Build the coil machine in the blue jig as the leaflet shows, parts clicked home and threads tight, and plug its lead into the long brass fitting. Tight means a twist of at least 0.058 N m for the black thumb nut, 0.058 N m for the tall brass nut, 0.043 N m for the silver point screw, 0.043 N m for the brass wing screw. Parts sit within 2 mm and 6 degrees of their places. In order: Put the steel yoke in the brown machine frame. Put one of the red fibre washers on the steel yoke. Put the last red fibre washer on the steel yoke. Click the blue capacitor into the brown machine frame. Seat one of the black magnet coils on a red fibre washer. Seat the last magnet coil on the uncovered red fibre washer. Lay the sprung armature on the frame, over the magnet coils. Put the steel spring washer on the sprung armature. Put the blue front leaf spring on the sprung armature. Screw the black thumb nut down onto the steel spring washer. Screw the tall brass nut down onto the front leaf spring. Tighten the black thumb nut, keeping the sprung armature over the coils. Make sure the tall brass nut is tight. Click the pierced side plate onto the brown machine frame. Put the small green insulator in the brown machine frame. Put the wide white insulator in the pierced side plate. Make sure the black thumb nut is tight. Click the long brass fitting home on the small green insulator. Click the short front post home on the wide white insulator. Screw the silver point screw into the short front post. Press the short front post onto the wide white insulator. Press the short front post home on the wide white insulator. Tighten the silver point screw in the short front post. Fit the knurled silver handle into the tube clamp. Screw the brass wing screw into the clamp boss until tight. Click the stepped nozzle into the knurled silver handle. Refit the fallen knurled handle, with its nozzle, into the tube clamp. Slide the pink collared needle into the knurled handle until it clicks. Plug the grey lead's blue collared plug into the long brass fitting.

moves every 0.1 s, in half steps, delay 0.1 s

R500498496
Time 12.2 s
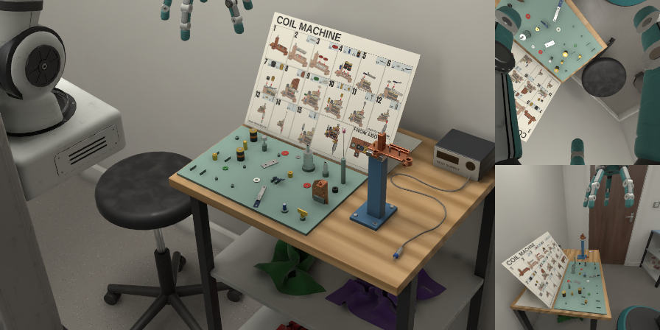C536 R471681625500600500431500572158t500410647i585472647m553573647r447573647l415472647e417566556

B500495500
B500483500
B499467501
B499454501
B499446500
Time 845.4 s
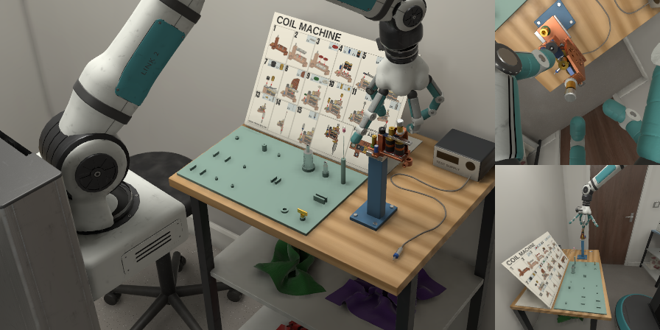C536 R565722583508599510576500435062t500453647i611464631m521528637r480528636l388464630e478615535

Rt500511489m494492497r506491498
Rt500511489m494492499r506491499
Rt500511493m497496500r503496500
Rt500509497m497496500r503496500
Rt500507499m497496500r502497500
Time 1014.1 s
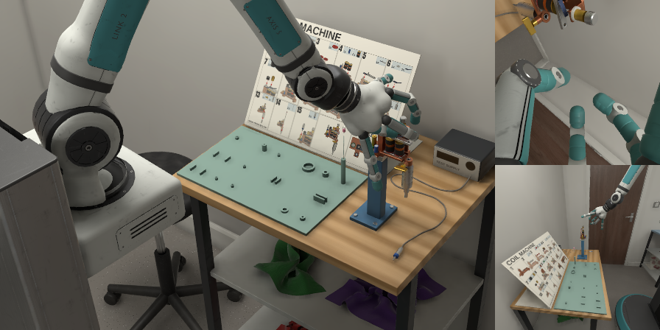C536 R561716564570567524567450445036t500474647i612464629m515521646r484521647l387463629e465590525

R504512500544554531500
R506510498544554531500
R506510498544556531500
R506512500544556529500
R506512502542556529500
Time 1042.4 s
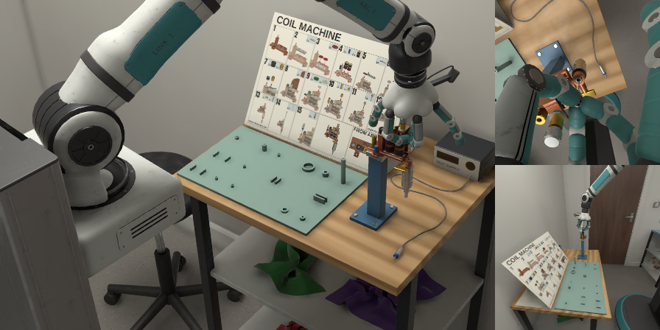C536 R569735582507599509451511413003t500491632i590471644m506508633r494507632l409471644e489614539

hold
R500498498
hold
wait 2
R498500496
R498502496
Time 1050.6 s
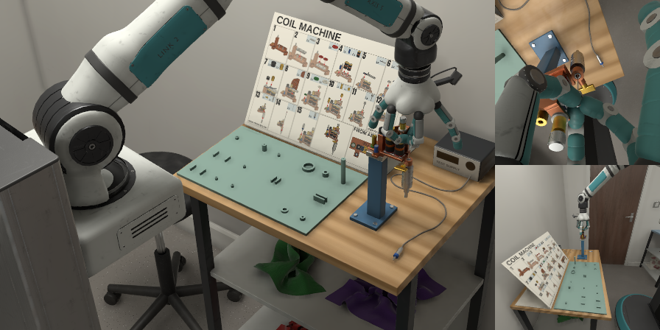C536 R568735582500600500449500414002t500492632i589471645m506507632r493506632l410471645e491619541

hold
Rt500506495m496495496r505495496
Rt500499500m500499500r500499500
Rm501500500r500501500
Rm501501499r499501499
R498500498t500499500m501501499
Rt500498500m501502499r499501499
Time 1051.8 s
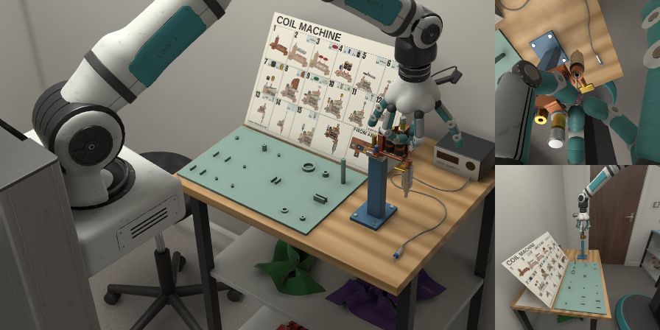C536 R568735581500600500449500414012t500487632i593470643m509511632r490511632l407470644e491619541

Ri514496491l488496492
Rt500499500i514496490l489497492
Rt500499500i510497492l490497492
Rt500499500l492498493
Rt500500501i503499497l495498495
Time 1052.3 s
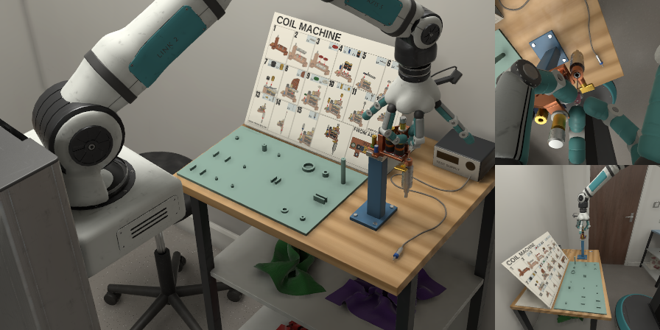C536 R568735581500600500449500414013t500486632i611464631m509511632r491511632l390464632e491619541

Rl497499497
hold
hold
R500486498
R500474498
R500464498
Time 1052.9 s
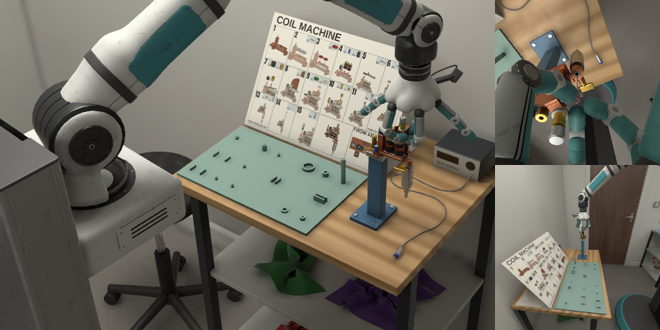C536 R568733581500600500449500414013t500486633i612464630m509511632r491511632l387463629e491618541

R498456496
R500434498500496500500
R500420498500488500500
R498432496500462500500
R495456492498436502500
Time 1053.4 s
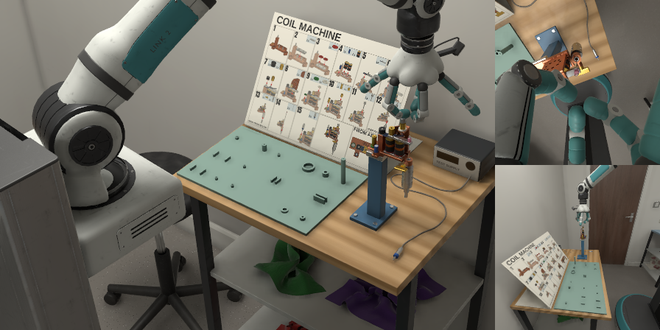C536 R568716581500600500461500408013t500486633i612464630m509511632r491511632l387463629e486611538

R495472488498422502500
R497476488498420500500
R495480484498422500500
R495482484498422500500
R495484482498420500500
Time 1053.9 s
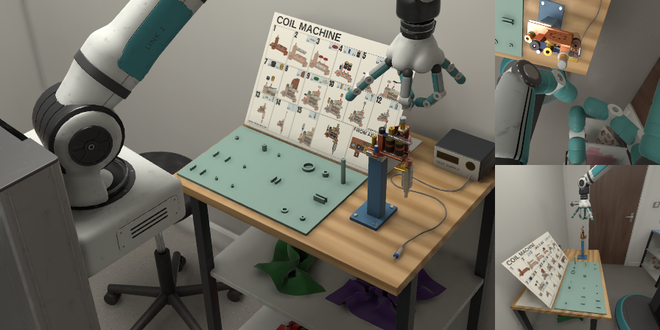C536 R567711578500600498532498405013t500486633i612464630m509511632r491511632l387463629e483608537

R495486482500420500500
R493490482500420500500
R493490484500422498500
R493490484498422498500
R495490484498420498500
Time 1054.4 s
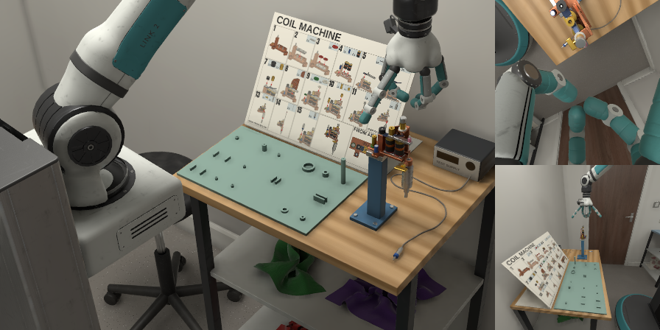C536 R566708574503600498587497451013t500486633i612464630m509511632r491511632l387463629e480604534

R495492482500420498500
R493492482500420500500
R493492482500422500500
R495492482500422498500
R495494482500420498500
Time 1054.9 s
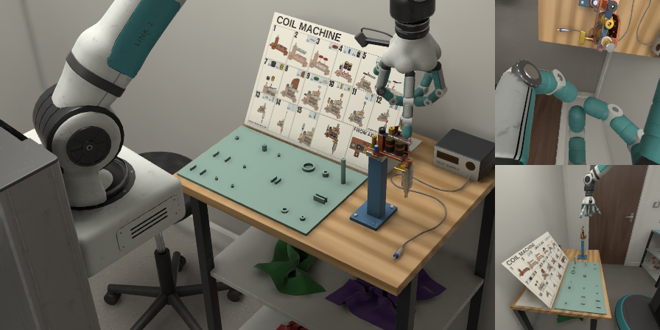C536 R565706570504600501599496516013t500486633i612464630m509511632r491511632l387463629e478601532

R495492482500420498500
R495492482502420500500
R495494482502420500500
R495494480500422498500
R493494482500422498500
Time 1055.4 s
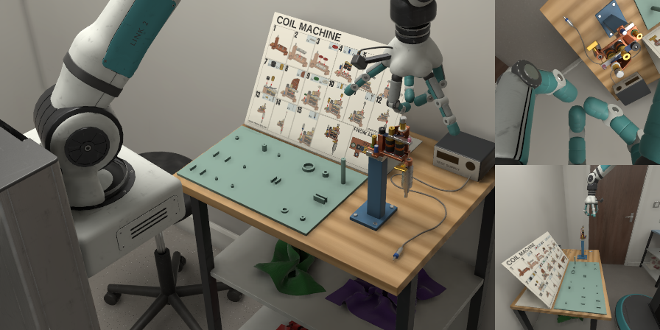C536 R564705566504600505556494582013t500486633i612464630m509511632r491511632l387463629e476598528

R493492482502420500500
R495492480502420500500
R495494478502420500500
R493494480502420500500
R493494478500422500500
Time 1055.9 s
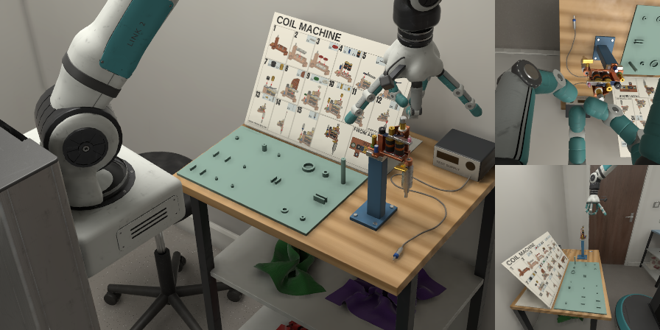C536 R563704561500600507493493599013t500486633i612464630m509511632r491511632l387463629e476597526

R492492476500422500500
R492492476502422502500
R492494476502426502500
R492496476500438500500
R493494480500454500500
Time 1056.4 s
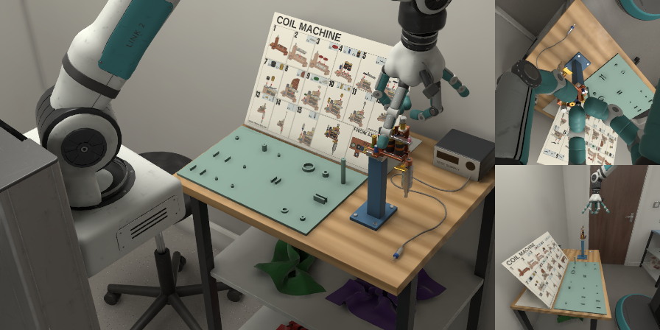C536 R561702556494600506431491572013t500486633i612464630m509511632r491511632l387463629e476597524

R495496488500474500500
hold
R498498498
hold
hold
hold
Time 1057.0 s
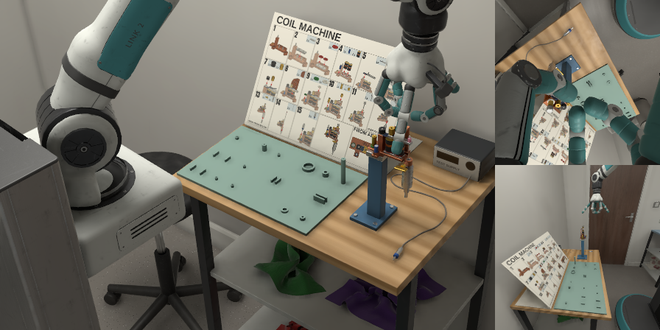C536 R560702554493600505420491559013t500486633i612464630m509511632r491511632l387463629e476597523

R498500498
R498506498e502508500
R498514498e502516500
R498522500e502526500
R498528500e500532500
R498536498e500540500
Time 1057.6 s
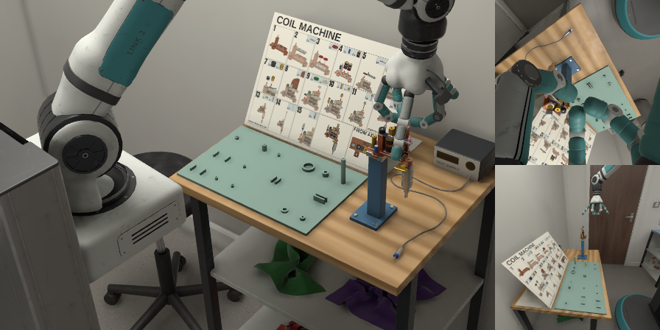C536 R560707554493600505420491560013t500486633i612464630m509511632r491511632l387463629e476602523

R498542498e502544500
R498548498e504546502
R498548498e504546502
R498546498e502546500
R498544498e502546500
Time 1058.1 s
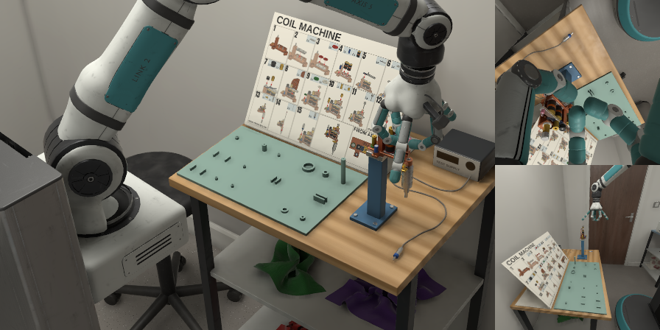C536 R560720554493600505420491560013t500486633i612464630m509511632r491511632l387463629e477614523

R498542498e502544500
R500542500e502544500
R500542500e502544502
R498540498e500542500
R498540498e500542500
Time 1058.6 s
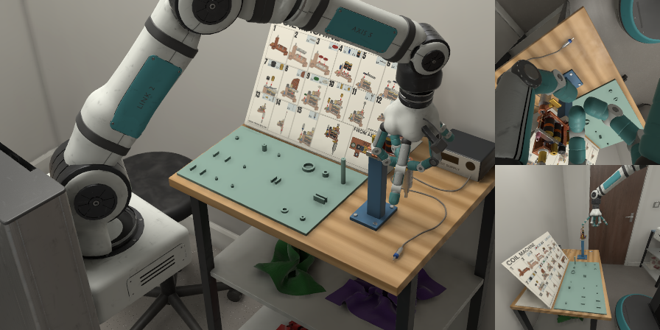C536 R560731554493600505420491560013t500486633i612464630m509511632r491511632l387463629e477623523

R498538498e500542500
R498538500e500542500
R498540500e502542500
R498540498e502542500
R498540498e502542500
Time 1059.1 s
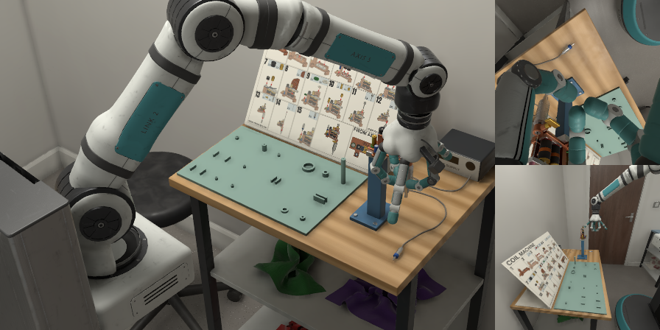C536 R560743554493600505420491560013t500486633i612464630m509511632r491511632l387463629e477636523

R498538498e500542500
R498540498e502544500
R498538498e500544500
R500540498e502544500
R500542500e502544500
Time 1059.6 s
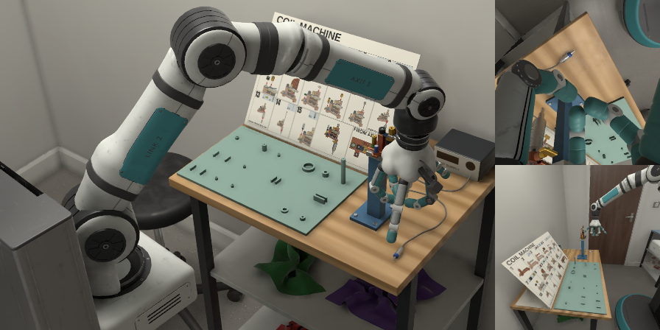C536 R560753554493600505420491560013t500486633i612464630m509511632r491511632l387463629e477645523

R498542500e502544500
R498540500e500544500
R498540498e500544500
R498542498e500544500
R498542498e502544500
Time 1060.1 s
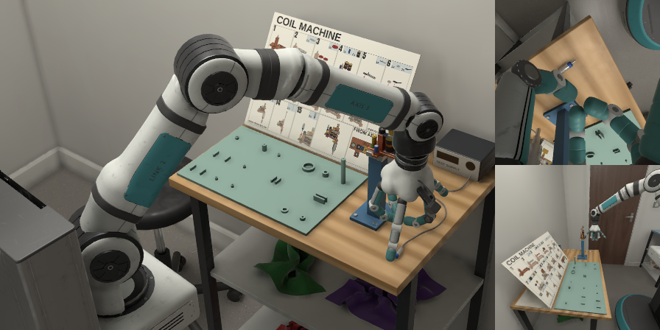C536 R560766554493600505420491560013t500486633i612464630m509511632r491511632l387463629e477659523

R500542498e502544500
R500540498e502544500
R498540500e500544500
R498538500e500544500
R498534500e498542500
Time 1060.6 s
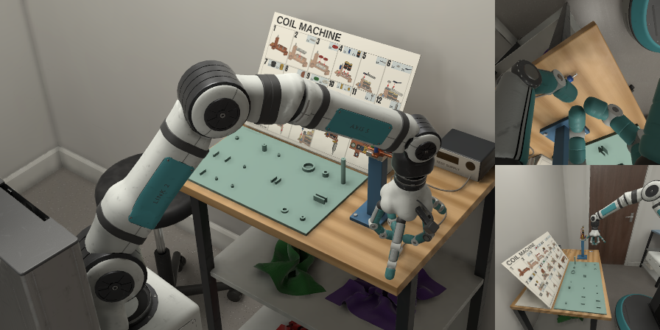C536 R560777554493600505420491560013t500486633i612464630m509511632r491511632l387463629e477671523

R498528498e498538498
R498520498e498528500
R500512498e500516500
hold
hold
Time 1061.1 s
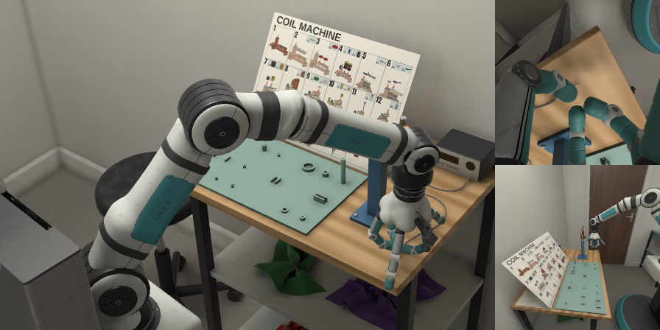C536 R560782554493600505420491560013t500486633i612464630m509511632r491511632l387463629e476677523

hold
R501516518502500502500t500496500m502503500r498503500
R506532536t500495500m502504500r498504500
R506534538
R504524528502500502500
R501510514
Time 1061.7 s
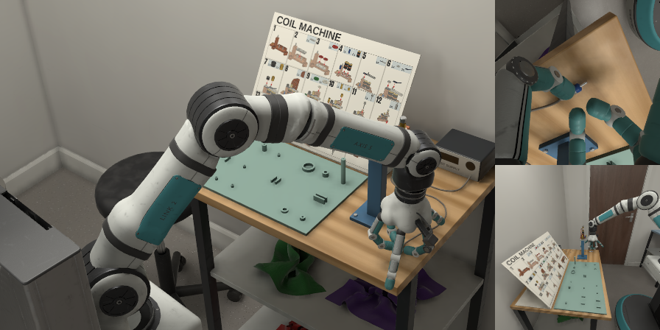C536 R562787559492600506420490560020t500481633i612464629m511514632r489515632l387463629e480680526

hold
hold
R500500498
R500502500
R498516504500498500500
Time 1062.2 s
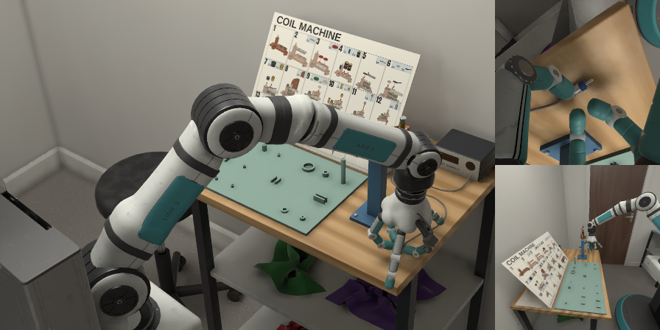C536 R562789561491599507420489559022t500481633i612464629m511515632r489515632l387463629e481681527

R499528510500496500500
R499526508
R498516502
R498508498
hold
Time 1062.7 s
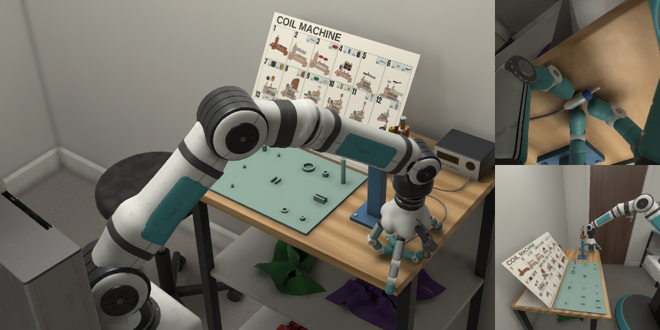C536 R562794563491599507419489558021t500482632i612464629m511515632r489515632l387463629e483684528

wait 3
R496502500
Rt500499502
hold
R498502498t500498502
Rt500498502
R498504498500500500500t500500501m499499500r501499500
Rt500504501m497496500r503496500
hold
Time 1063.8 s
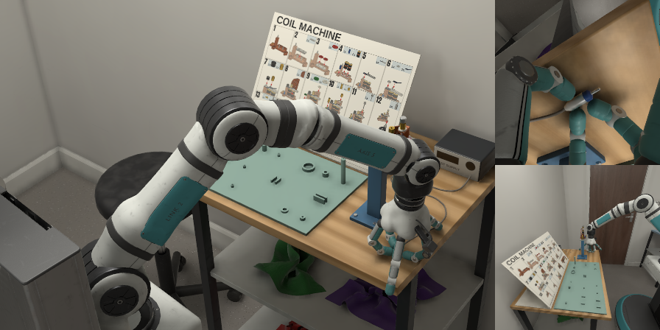C536 R562794563492599506419490558020t500483631i612464629m511515632r489515632l387463629e483684528

Rt500503501m497496500r503496500
Rt500503501m497496500r503496500
Rt500503501m497496500r501498500
Rt500501500m498497498r502498498l501500501
Rt500506495i496501504m495494494r504494494l504501504
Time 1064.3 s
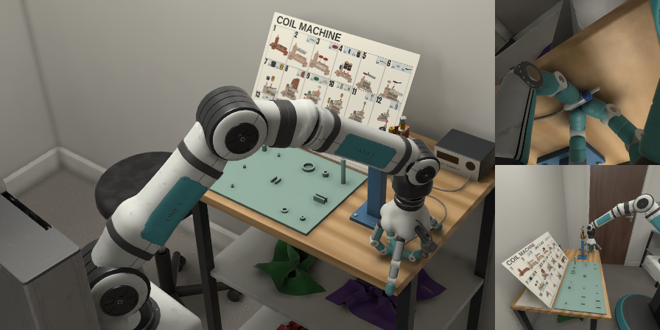C536 R562794563492599506419490558009t500488632i612464629m507510634r492511633l387463629e483684528

Rt500510491i494502505m493490490r507490491l506502505
Rt500512491i494502505m492489490r507489491l506502505
Rt500511492i494502505m493490491r507490492l506502505
R496500498i494502505l506502505
Ri494502504
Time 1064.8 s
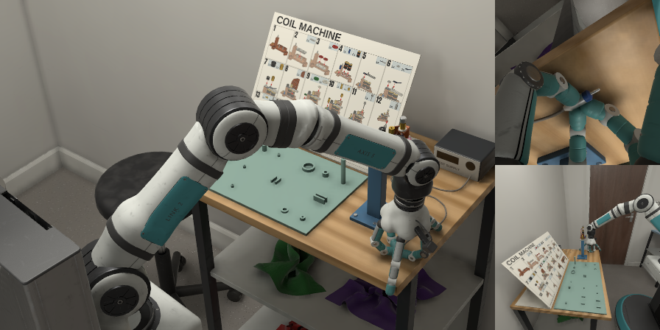C536 R562795563492599507419490558006t500489631i605466636m506509632r493509632l389464631e483683528

Ri494502504
Ri494502504l506502505
Ri504499496l499500500
hold
Ri504499496l499500499
Ri508497494m495493494r505493494
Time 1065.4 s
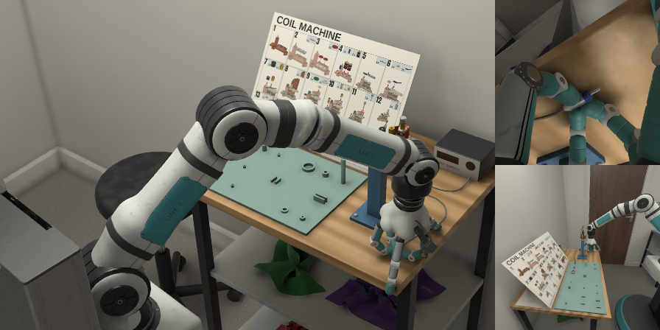C536 R562795563492599507419489558006t500489631i601467638m506509632r493509632l388464630e483683528

Ri509497493l501500501
Rl502500502
Rm495492493l503501503
Rl502500502
hold
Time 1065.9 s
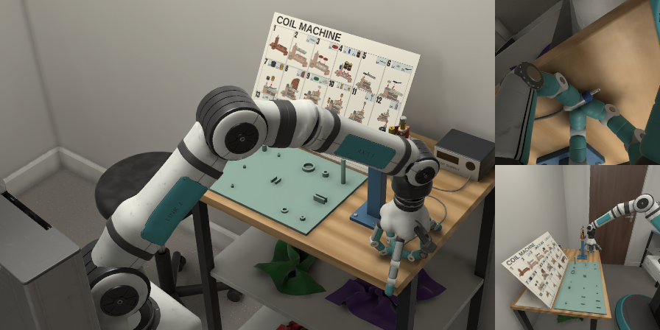C536 R562795563492599507419489558007t500489631i611464630m506510632r493510632l388463630e483683528

hold
R500494498
R500486496
R501478490l498500498
R501470482
R500466474
R500466472l497499497
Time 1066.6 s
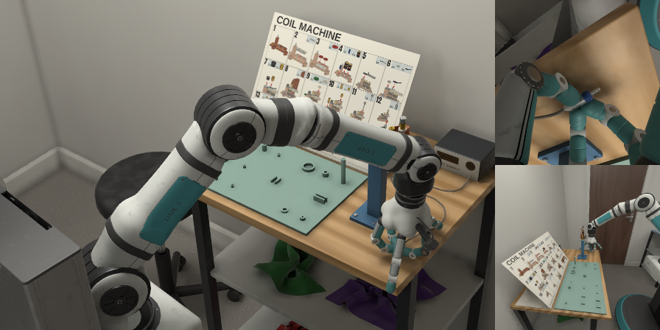C536 R562791561492599507419489558007t500489631i611464630m506510632r494510632l389464631e482682527

R499478482
hold
hold
hold
R501478490500502498500
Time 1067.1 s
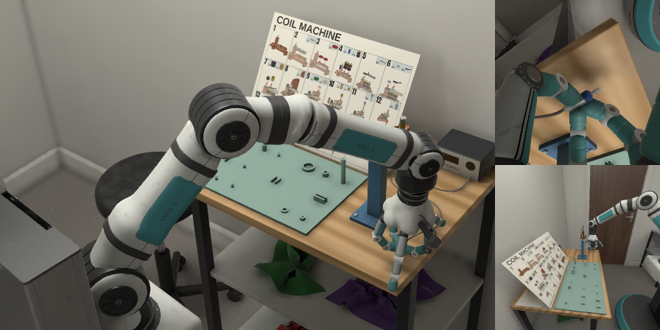C536 R562786557491599506419489558007t500489631i611464630m506510632r494510632l388464630e480680525

R503458482500504494500
R502436476499506490500
R502422476499508486500
R505408478499510484500
R503404484497512482500
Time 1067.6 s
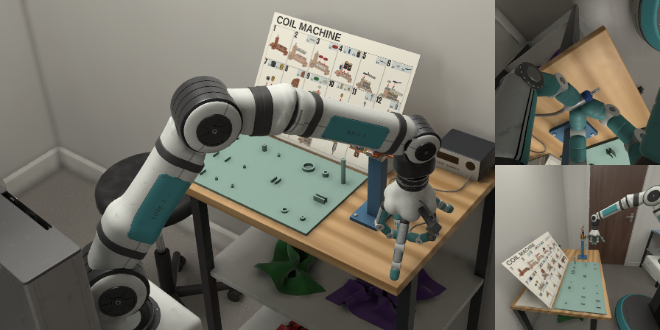C536 R564769552502600506422497563007t500489631i611464630m506510632r494510632l388464630e470673521

R502402494495514480500
R500400502493514480500
R499400512491518479500
R499402520488522477500
R496406528488524473500
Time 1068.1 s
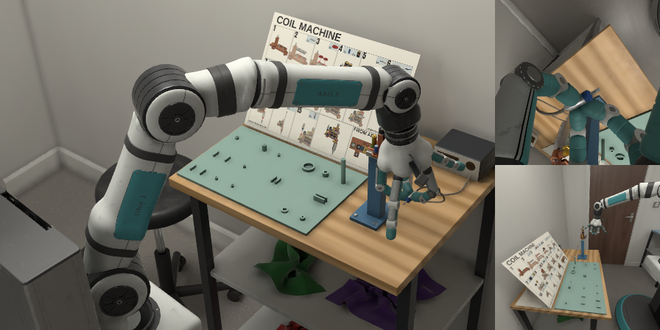C536 R565743553521598497435517574007t500489631i611464630m506510632r494510632l388463630e457666519

R494410532488528471500
R494414536490532467500
R496424538490534467500
R498442534494530470500
R500458526496522476500
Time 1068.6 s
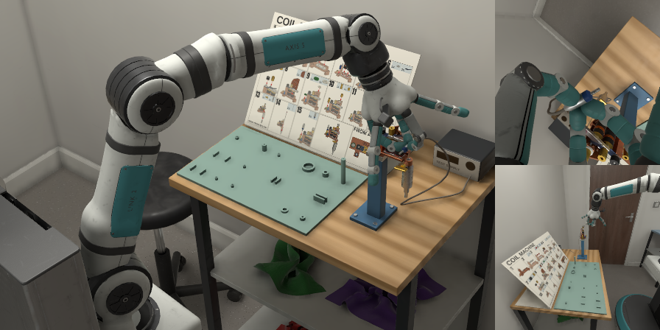C536 R565722562545587479465538586007t500489631i611464630m506510632r494510632l388463630e450664522

R499478512499512486500
R498492502500504494500
hold
hold
hold
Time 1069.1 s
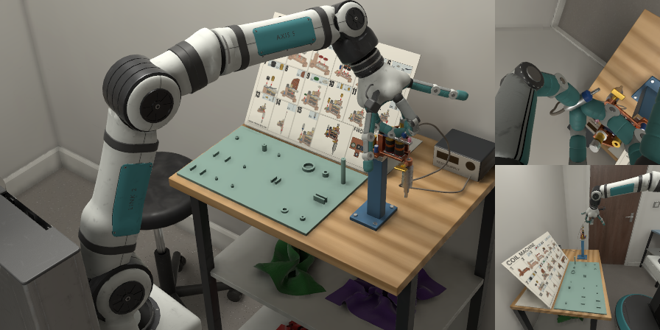C536 R565719564549584476473541587007t500489631i611464630m506510632r494510632l388463630e449664523

hold
R500500496
hold
hold
hold
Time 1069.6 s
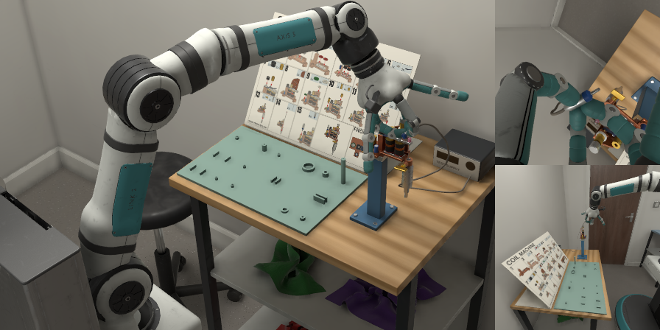C536 R565720564549584476473541587007t500489631i611464630m506510632r494510632l388463630e449664523

R499486508499508490500
R499476522501516480500
R498470536500522470500
R499470544502526464500
R501476550503528458500
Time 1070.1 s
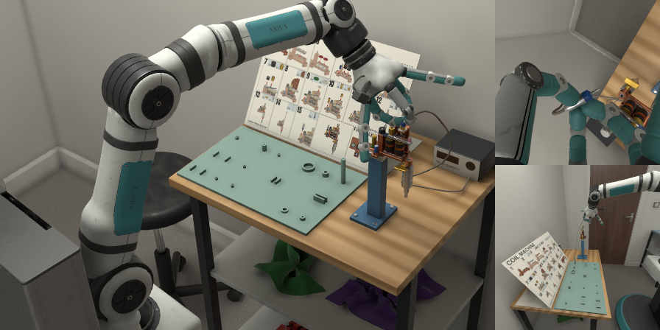C536 R565714571560573468495544590007t500489631i611464630m506510632r494510632l388463630e448664526

R502486556505528454500
R498498558505524450500
R492506557507518447500
R481516551509512447500
R469526546511508447500
